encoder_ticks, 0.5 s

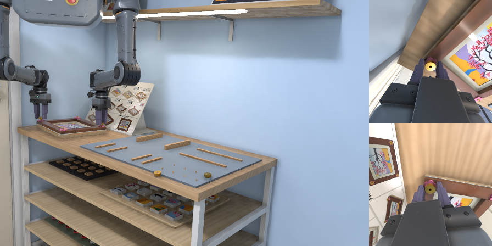R joints -18 6 -29 104 40 -85 113, 280 -142 62, 0 0 -100, -83 55 0, 33. L joints -7 1 -9 94 -7 -87 -7, 381 176 62, 0 -1 -100, -40 -92 1, 33. Torso joints 619. Base. Camera -1482 -280 402, 97 -16 -18, -15 -99 6
1846,2119,1717,3233,2506,1085,3333,33,1970,2060,1940,3114,1964,1059,1970,33,619,0,0,2048

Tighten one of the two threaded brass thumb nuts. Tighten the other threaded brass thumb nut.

1824,2137,1774,3253,2192,1085,2924,33,1974,2049,1882,3108,2294,1064,2373,33,619,0,0,2048
